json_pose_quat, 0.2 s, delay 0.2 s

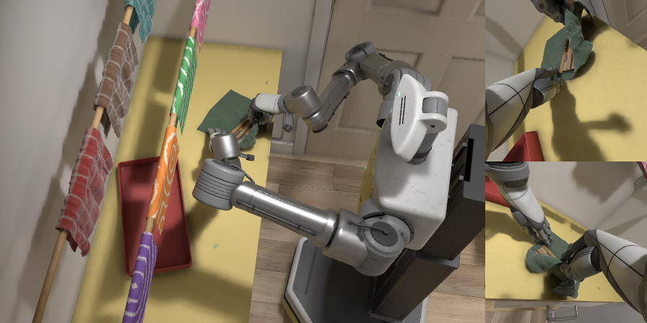R 480 -241 840, 13 -2 -99, 97 -21 13, 0, tips 19 51 131, 26 61 135, 6 56 134, -11 55 132. L 582 -103 767, 17 22 -96, -28 95 17, 40, tips 30 -105 101, 29 -156 104, 5 -166 110, -19 -156 105. Base. Camera 265 745 2441, 13 -46 -88, -96 -27 0
{"right": {"position": [0.480, -0.241, 0.840], "rotation": [0.051, 0.776, 0.627, 0.044], "gripper": 0.000, "thumb": [0.019, 0.051, 0.131], "index": [0.026, 0.061, 0.135], "middle": [0.006, 0.056, 0.134], "ring": [-0.011, 0.055, 0.132]}, "left": {"position": [0.582, -0.103, 0.767], "rotation": [0.100, -0.131, 0.981, 0.100], "gripper": 0.040, "thumb": [0.030, -0.105, 0.101], "index": [0.029, -0.156, 0.104], "middle": [0.005, -0.166, 0.110], "ring": [-0.019, -0.156, 0.105]}, "base": [0.000, 0.000, 0.000]}

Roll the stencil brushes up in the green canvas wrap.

{"right": {"position": [0.479, -0.242, 0.840], "rotation": [0.055, 0.774, 0.629, 0.047], "thumb": [0.021, 0.071, 0.122], "index": [0.022, 0.045, 0.129], "middle": [0.006, 0.052, 0.132]}, "left": {"position": [0.581, -0.103, 0.765], "rotation": [0.099, -0.135, 0.981, 0.101], "thumb": [0.030, -0.104, 0.101], "index": [0.029, -0.157, 0.103], "middle": [0.005, -0.165, 0.111]}}
